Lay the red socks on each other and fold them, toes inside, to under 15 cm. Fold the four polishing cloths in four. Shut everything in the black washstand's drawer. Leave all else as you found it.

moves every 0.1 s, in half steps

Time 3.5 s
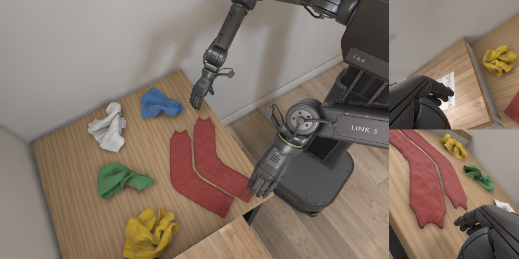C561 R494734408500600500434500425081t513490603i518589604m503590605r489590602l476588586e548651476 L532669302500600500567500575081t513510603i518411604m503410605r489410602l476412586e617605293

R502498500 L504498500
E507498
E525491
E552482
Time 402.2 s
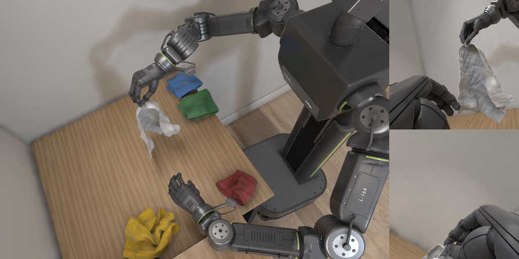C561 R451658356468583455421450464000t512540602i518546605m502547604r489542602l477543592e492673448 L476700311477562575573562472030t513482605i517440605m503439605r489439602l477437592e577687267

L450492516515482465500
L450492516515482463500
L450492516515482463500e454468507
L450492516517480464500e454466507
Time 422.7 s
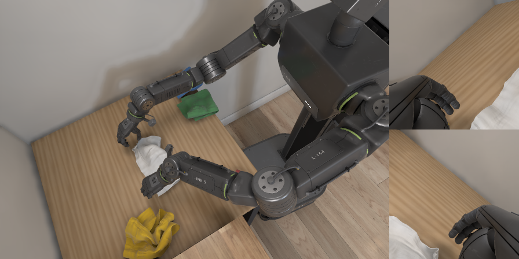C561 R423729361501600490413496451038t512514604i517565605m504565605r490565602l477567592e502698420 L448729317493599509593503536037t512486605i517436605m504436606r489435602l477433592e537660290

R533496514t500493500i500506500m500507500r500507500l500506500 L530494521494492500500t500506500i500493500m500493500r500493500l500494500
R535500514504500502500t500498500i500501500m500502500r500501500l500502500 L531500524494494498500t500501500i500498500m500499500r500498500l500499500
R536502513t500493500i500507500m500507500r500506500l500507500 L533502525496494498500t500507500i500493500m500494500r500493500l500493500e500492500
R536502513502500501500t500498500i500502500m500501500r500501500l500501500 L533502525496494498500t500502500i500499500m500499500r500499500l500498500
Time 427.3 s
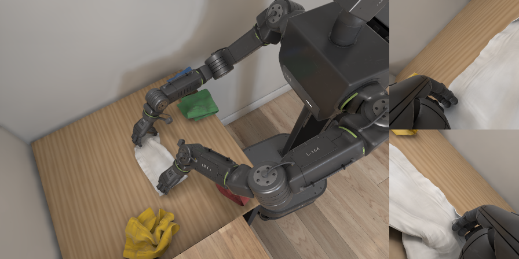C561 R432745371498600498421497438066t512500605i518578605m503579605r489579602l477580590e510706431 L459744324498600499589502545061t514499605i518428606m503424605r489427602l477425591e535667295

R497506507500484500500 L502508496t499495500r500502500l500502500
R497506507502482501500t497501500 L502508494497506501500t499497500i500499499l500502500
R497506507500482500500t499502500i500498500m500498500r500496500l500496502 Lt498498500i500498500r500502500
R497506507499482502500t500509500i500495500m500497500r500494500l500495502 L502508494497506501500i500499500r500502500l500501500
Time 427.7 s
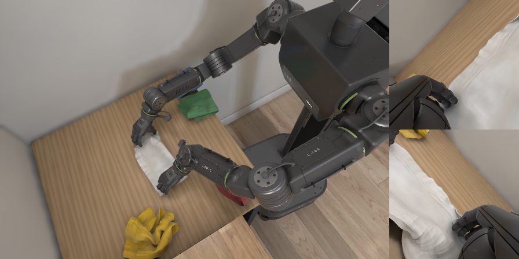C561 R432745372499600498427498431065t513500605i517577605m503578605r489577602l477578591e509705432 L459745324499600499590502543062t516500605i518427606m504424605r489429602l477427591e536667294

R497506507499482502500t501516500i500492500m500495500 L502508494499506502500t497498500m500501500l500501500
R497506507499482502500r500496500l500497501 L502508494499506502500
R496506505499482502500t499510500m500496500r500496500l500496500 L502508494499506502500
R496506505499482502500t499505499i500497500m500495500r500494500l500494500 Lt497499500i500499500
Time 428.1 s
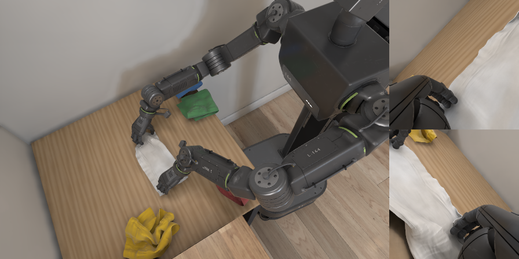C561 R431744373498600498434497425050t514510605i517570605m503574605r490571602l477572592e507704433 L459745324498600499591502541062t516500605i518427606m504425605r489430602l477428591e536667293

Rm500495500r500494500l500494500 L503508497499504502500
Rt498501500i500498500m500495500r500494500l500495500
Rt498501500i500498500m500496500r500495500l500495500
R502506501500498500500r500496500
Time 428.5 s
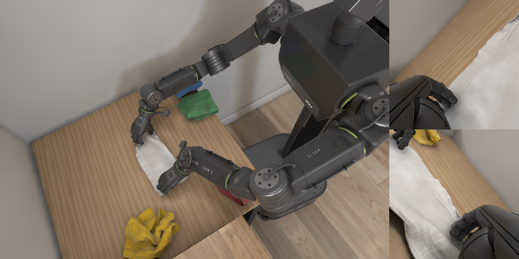C561 R431745373498600498437497422045t515511605i517568605m503569605r490564602l477565592e507703433 L459745323498600499592502540062t516501605i518426606m504425605r489430602l477428591e536667293

Rm500497500r500497500
Ri500499500r500498500l500498500
R502502501t498500500 L503504497
R502488501t498499500i500501500m500501500r500502500l500502501 L503490497i500498500m500499500r500498500l500498500
R502472501i500502500r500506500l500506500 L502472496t497499500i500497500m500498500r500494500l500495500
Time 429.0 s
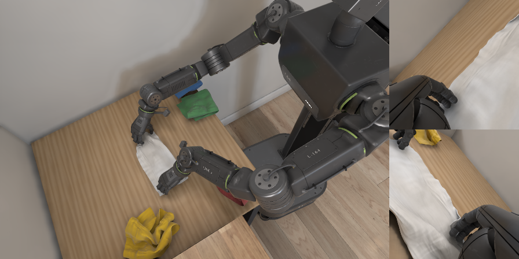C561 R431744373499600498438498422044t514511604i517567605m503568605r490563602l477565592e507703434 L459744323498600499592502539063t514500605i518425606m504424605r489429602l477427591e536666293

R502454501t498497500i500504500m500503500r500508500l500509500 L501456498t497500500i500496500m500497500r500492500l501494499
R504446502r500507500 L502446501499504502500r500493500e501464487
R508450506497498503500 L506452502499514502500l500497499
R513460510494498504500 L506462507499528502500
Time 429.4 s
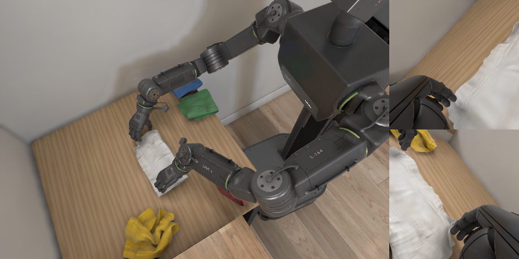C561 R431737373498600497438496422050t513508604i517571605m503570605r489571602l477573592e506702436 L459737323497600499593503536066t512500605i518422606m504422605r489421603l477421590e537662290

R516466513491498505500 L503472508499538502500
R520470515491498505500 L503476508501544503500
R522470515491496507500 L503478508501546503500
R522470515491496507500 L503480508501546503500e509478482
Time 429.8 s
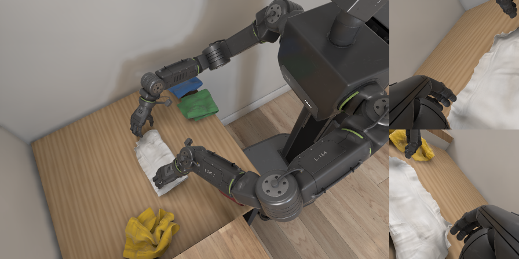C561 R434732376494600492439490421050t513508604i517571605m503570605r489571602l477573592e508703440 L459733325496600499599504513066t512500605i518422606m504422605r489421602l477421590e539659286

R522470515491496507500 L503478508500546504500
R520472515491496505500 L505478509500546504500
R519472517491496505500 L505480509501546503500
R519472517492498508500 L503480508501546503500
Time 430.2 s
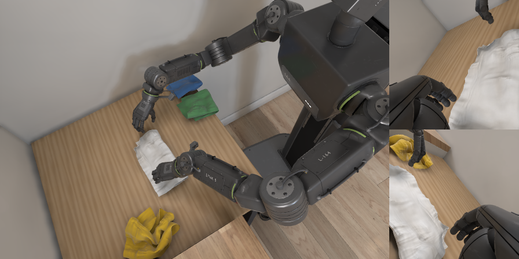C561 R436727378491599487441484421050t513508604i517571605m503570605r489571602l477573592e510704445 L460730326495600501599505488066t512500605i518422606m504422605r489421602l477421590e540655284

R522470515492498508500 L503480508501546503500
R520472515492498508500 L503478508501544503500
R515480511494498504500 L504484506501532503500e494474504
hold
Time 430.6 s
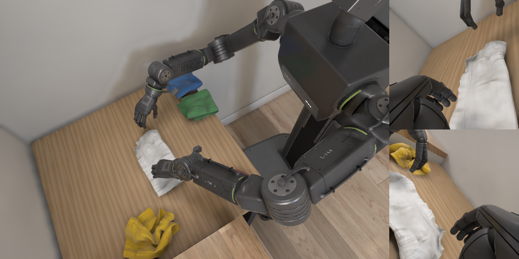C561 R439724380488598484443480421050t513508604i517571605m503570605r489571602l477573592e513704450 L460727327494600502594507466066t512500605i518422606m504422605r489421602l477421590e541650283

L502496501499508502500
hold
hold
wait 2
R503496499e493504501 L504496502e499502502
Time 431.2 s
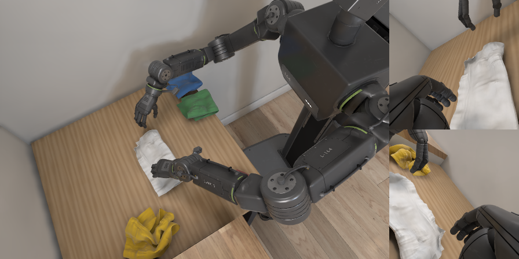C561 R439723380488598483443479421050t513508604i517571605m503570605r489571602l477573592e513704450 L459727327493600502593507464066t512500605i518422606m504422605r489421602l477421590e540649284

Re491510501 Le500506500
Re488518502 Le503510499
Re487524499 Le503514497
Re486530498 Le504516495
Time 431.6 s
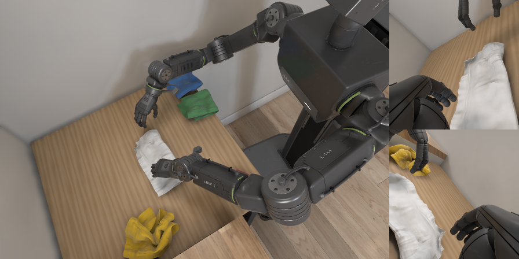C561 R439723380488598483443479421050t513508604i517571605m503570605r489571602l477573592e512706451 L459727328493600502593507464066t512500605i518422606m504422605r489421602l477421590e541650283

Re484532498 Le506518496
Re484532498 Le506520496
R502498501e484530498 L504498500e506520496
Re486524497 L504500500e503520497
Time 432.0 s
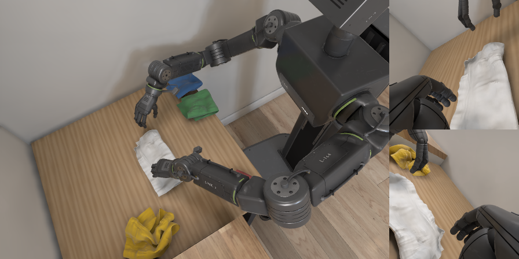C561 R439723380488598483443479421050t513508604i517571605m503570605r489571602l477573592e510711451 L459727328493600502593507465066t512500605i518422606m504422605r489421602l477421590e542653282

hold
hold
hold
hold
hold
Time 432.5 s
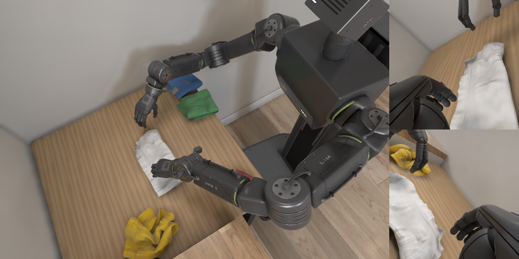C561 R439723380488598483443479421050t513508604i517571605m503570605r489571602l477573592e509713451 L460727327493600502593507464066t512500605i518422606m504422605r489421602l477421590e542654282

Le505536489
L504500502e510560480
Re497502497 Le516584476
Le517590479
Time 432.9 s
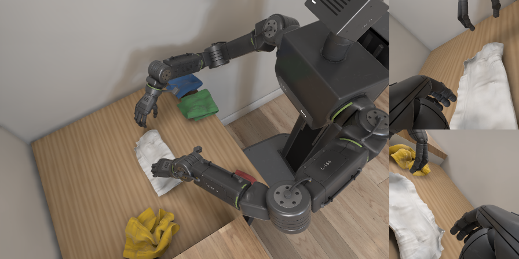C561 R439723380488598483443479421050t513508604i517571605m503570605r489571602l477573592e509713451 L460727328493600502593507464066t512500605i518422606m504422605r489421602l477421590e544661279

Le519596484
Le518596492
Le516600502
L502500496e512582507
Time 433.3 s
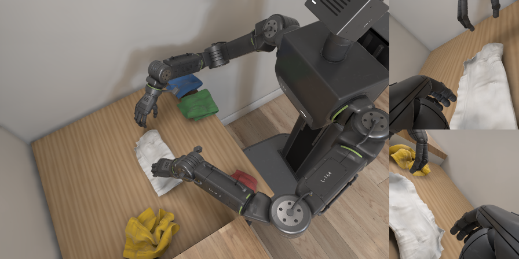C561 R439723380488598483443479421050t513508604i517571605m503570605r489571602l477573592e509713451 L460727328493600502593507464066t512500605i518422606m504422605r489421602l477421590e546676277

Le508554508
hold
hold
hold
